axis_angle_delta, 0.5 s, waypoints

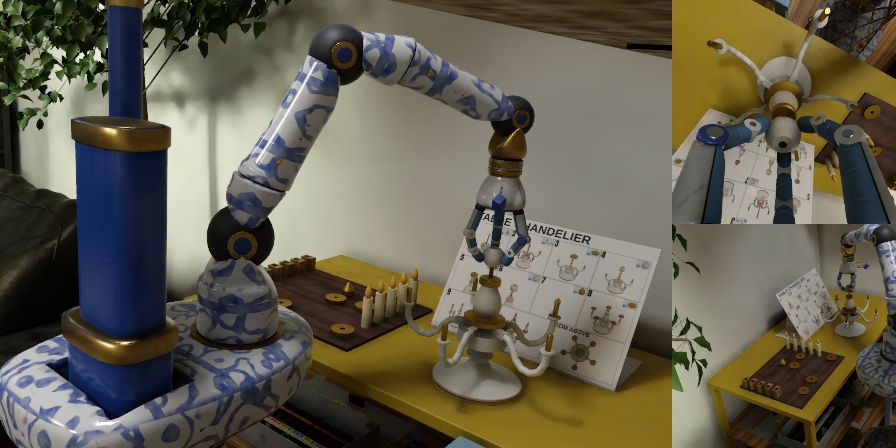R 425 -283 262, 1 0 -100, 11 99 0, 36, tips 0 -27 146, 22 12 146, -22 13 146. Base. Camera -631 -772 582, 75 62 -25, 65 -76 7

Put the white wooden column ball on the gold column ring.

position: 0.0 0.0 -2.3; rotation: -0.71 -0.70 0.02 0.1; gripper: 3.8; thumb: 0.0 -0.1 0.0; index: 0.1 0.0 0.0; middle: -0.1 0.1 0.0
base: 0.0 0.0 0.0
